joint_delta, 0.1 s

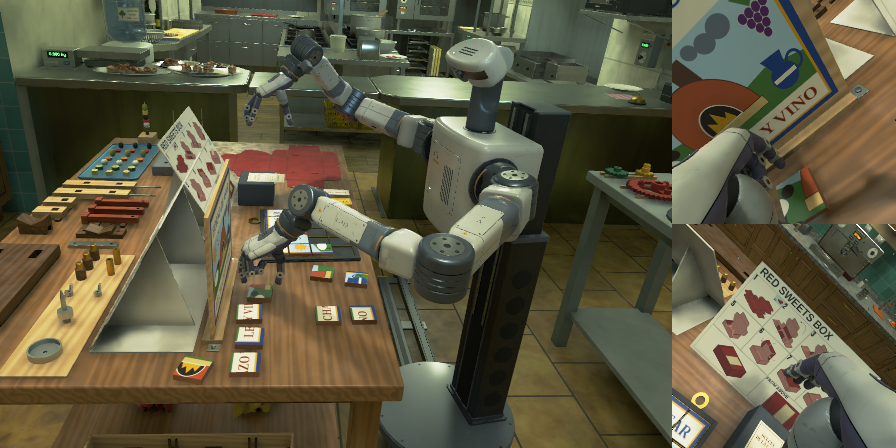R joints 97 62 -59 104 -102 97 -142, 535 -324 279, 0 0 -100, 100 0 0, 96, tips 15 -12 123, 21 106 124, 4 106 125, -13 107 122, -28 104 102. L joints 83 44 -83 103 58 -69 50, 611 147 44, 0 0 -100, -98 22 0, 41, tips 15 -9 124, 15 -85 125, 7 -44 74, -10 -40 66, -22 -39 59. Torso joints 602. Base. Camera 718 1161 667, -24 -87 -43, -97 23 6

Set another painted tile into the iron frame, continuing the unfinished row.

L495501499495494508497501t500500500i500499500m500500500r500500499l500500499 B500500500
